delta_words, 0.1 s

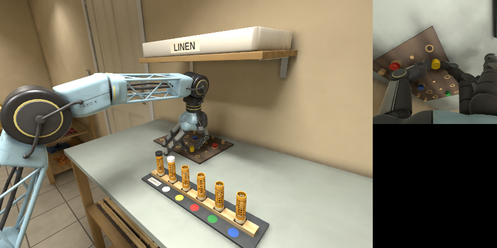R 8 369 744, -6 98 17, -98 -2 -22, 17, tips 0 -19 174, 30 117 163, 0 21 177, -30 118 163. Camera 416, -2 33 94, 100 5 0

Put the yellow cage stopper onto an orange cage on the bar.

R left 25 up 10 near 34 cw 7 close 15t500532483i500492505m500451470r500492506
